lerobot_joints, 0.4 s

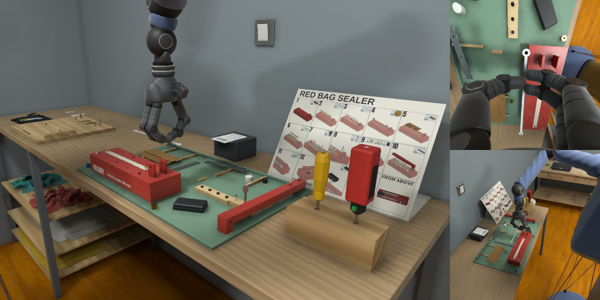R joints 92 27 -118 112 -64 -9 -19, 640 -83 148, 1 0 -100, -98 -19 -1, 0, tips 0 -12 158, 15 9 160, -15 9 160. Torso joints 897. Camera 261 -917 406, 54 79 -30, 82 -57 0
{"j1.pos": 91.6, "j2.pos": 26.7, "j3.pos": -118.2, "j4.pos": 111.7, "j5.pos": -63.9, "j6.pos": -9.3, "j7.pos": -18.6, "grip.pos": 0, "thumb_x.pos": 0.0, "thumb_y.pos": -11.6, "thumb_z.pos": 158.4, "index_x.pos": 15.2, "index_y.pos": 9.1, "index_z.pos": 159.6, "middle_x.pos": -15.2, "middle_y.pos": 9.1, "middle_z.pos": 159.8, "t1.pos": 897.5}

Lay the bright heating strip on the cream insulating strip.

{"j1.pos": 88.6, "j2.pos": 20.6, "j3.pos": -117.5, "j4.pos": 115.2, "j5.pos": -64.9, "j6.pos": -13.1, "j7.pos": -9.1, "grip.pos": 0, "thumb_x.pos": 0.0, "thumb_y.pos": -9.5, "thumb_z.pos": 157.1, "index_x.pos": 15.2, "index_y.pos": 7.6, "index_z.pos": 158.9, "middle_x.pos": -15.2, "middle_y.pos": 7.6, "middle_z.pos": 159.0, "t1.pos": 900.3}
